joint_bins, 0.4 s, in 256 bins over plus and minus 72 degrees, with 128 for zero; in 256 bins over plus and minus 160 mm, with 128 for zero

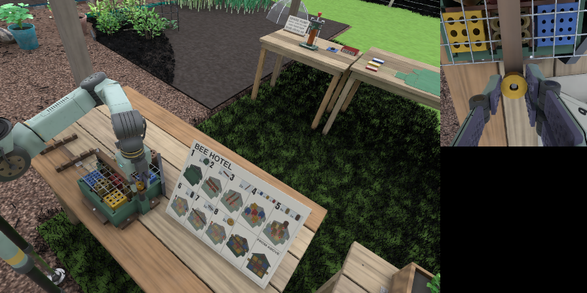R joints -8 103 69 117 69 102 161, 470 -314 160, 0 1 -100, 100 -7 0, 27. Torso joints 609. Base. Camera 207 -785 821, 61 41 -68, 63 -77 10

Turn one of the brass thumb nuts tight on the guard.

128 128 128 127 128 128 129 79 128 128 128 128
